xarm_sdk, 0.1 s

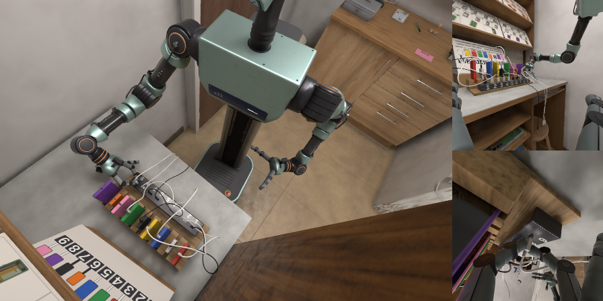R 490 -253 933, 0 68 -73, -86 -38 -35, 47, tips 0 -9 143, 12 104 128, -12 6 144. L 165 170 947, 56 -80 20, -81 -58 -5, 126, tips 0 96 132, 12 -103 128, -12 -103 128. Base. Camera 596 125 1848, -43 -11 -90, -47 88 12
right.set_servo_cartesian([489.6, -252.6, 933.0, -154.4, 35.8, -50.3])
right.set_gripper_position(318)
right.move_thumb(0.0, -9.2, 143.0)
right.move_index(11.5, 103.6, 128.2)
right.move_middle(-11.5, 6.5, 143.5)
left.set_servo_cartesian([165.2, 169.8, 947.0, -13.1, -78.1, 138.2])
left.set_gripper_position(850)
left.move_thumb(0.0, 96.1, 132.4)
left.move_index(11.5, -103.3, 128.0)
left.move_middle(-11.5, -103.3, 128.0)
base.move(0.0, 0.0, 0.0)

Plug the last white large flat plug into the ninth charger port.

right.set_servo_cartesian([489.3, -252.6, 928.5, -154.4, 35.8, -50.4])
right.set_gripper_position(219)
right.move_thumb(0.0, 2.8, 136.7)
right.move_index(11.5, 103.6, 128.3)
right.move_middle(-11.5, -8.6, 136.6)
left.set_servo_cartesian([165.3, 169.8, 947.0, -13.0, -78.1, 138.1])
left.move_thumb(0.0, 96.0, 132.5)
left.move_index(11.5, -103.4, 127.9)
left.move_middle(-11.5, -103.4, 127.9)
base.move(0.0, -0.1, 0.0)
